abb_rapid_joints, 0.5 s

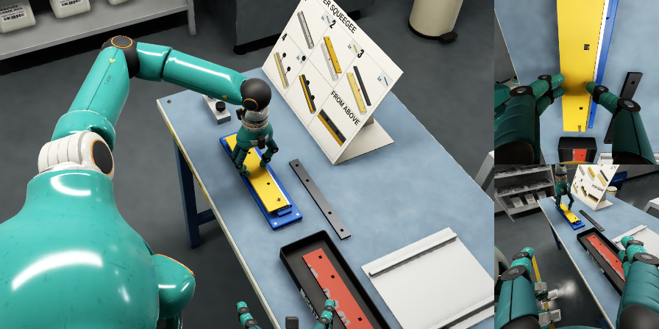R joints 30 32 -3 143 76 -82 80, 335 -46 242, 24 86 -45, 96 -26 2, 126, tips 0 -75 146, 12 74 147, -12 74 147. L joints 35 85 -33 107 -96 80 42, 395 422 56, 1 -3 -100, 98 20 0, 31, tips 0 22 145, 12 -26 147, -12 -25 147. Torso joints 472. Base. Camera 178 -422 1120, 14 62 -77, 98 -22 1
T_ROB_R: MoveAbsJ [29.7,31.5,-3.0,143.1,76.4,-82.0,80.0], vmax, fine, tool0;
T_ROB_R: g_MoveTo 126.1;
T_ROB_R: Set_thumb [0.0,-74.9,145.6];
T_ROB_R: Set_index [11.5,73.6,146.7];
T_ROB_R: Set_middle [-11.5,73.6,146.7];
T_ROB_L: MoveAbsJ [34.9,84.6,-33.1,106.8,-95.9,79.7,41.5], vmax, fine, tool0;
T_ROB_L: g_MoveTo 30.8;
T_ROB_L: Set_thumb [0.0,22.3,145.4];
T_ROB_L: Set_index [11.5,-25.7,146.9];
T_ROB_L: Set_middle [-11.5,-25.4,147.2];
Set_torso [471.7];
Set_base [0.0,0.0,0.0];

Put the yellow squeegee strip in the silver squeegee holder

T_ROB_L: MoveAbsJ [35.0,84.6,-33.2,107.0,-96.4,79.8,41.3], vmax, fine, tool0;
T_ROB_L: g_MoveTo 49.1;
T_ROB_L: Set_thumb [0.0,34.4,145.7];
T_ROB_L: Set_index [11.5,-32.5,146.5];
T_ROB_L: Set_middle [-11.5,-33.3,146.2];
